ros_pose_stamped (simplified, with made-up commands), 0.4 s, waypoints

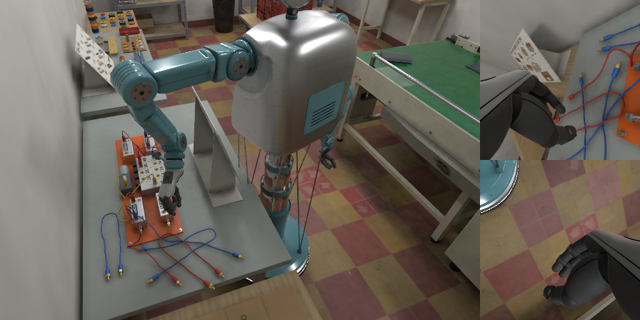R -22 -415 603, -68 -22 -70, 73 -11 -67, 25, tips 15 27 124, 21 67 125, 4 67 126. L -26 519 948, -25 -10 -96, 58 -81 -7, 13, tips 15 -27 124, 15 -67 125, 7 -44 74. Base. Camera -698 800 1795, 57 -48 -67, -63 -78 2
right_pose: {position: {x: -0.0215, y: -0.4154, z: 0.6032}, orientation: {x: -0.659, y: -0.645, z: 0.347, w: 0.171}}
right_gripper: {position: 0.0250}
right_thumb: {thumb_x: 0.0151, thumb_y: 0.0268, thumb_z: 0.1241}
right_index: {index_x: 0.0211, index_y: 0.0665, index_z: 0.1252}
right_middle: {middle_x: 0.0042, middle_y: 0.0672, middle_z: 0.1256}
left_pose: {position: {x: -0.0256, y: 0.5192, z: 0.9483}, orientation: {x: 0.942, y: 0.307, z: -0.136, w: 0.006}}
left_gripper: {position: 0.0133}
left_thumb: {thumb_x: 0.0149, thumb_y: -0.0269, thumb_z: 0.1243}
left_index: {index_x: 0.0154, index_y: -0.0669, index_z: 0.1252}
left_middle: {middle_x: 0.0067, middle_y: -0.0435, middle_z: 0.0739}
base: {forward: 0.0000, left: 0.0000, turn_left: 0.000}

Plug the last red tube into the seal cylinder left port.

right_pose: {position: {x: -0.0216, y: -0.4151, z: 0.6035}, orientation: {x: -0.659, y: -0.645, z: 0.347, w: 0.171}}
right_gripper: {position: 0.0253}
right_thumb: {thumb_x: 0.0152, thumb_y: 0.0267, thumb_z: 0.1242}
right_index: {index_x: 0.0210, index_y: 0.0667, index_z: 0.1253}
right_middle: {middle_x: 0.0042, middle_y: 0.0674, middle_z: 0.1250}
left_pose: {position: {x: -0.1620, y: 0.5021, z: 0.8930}, orientation: {x: 0.939, y: 0.162, z: -0.304, w: 0.000}}
left_gripper: {position: 0.0138}
left_thumb: {thumb_x: 0.0149, thumb_y: -0.0269, thumb_z: 0.1241}
left_index: {index_x: 0.0153, index_y: -0.0666, index_z: 0.1252}
left_middle: {middle_x: 0.0066, middle_y: -0.0436, middle_z: 0.0741}
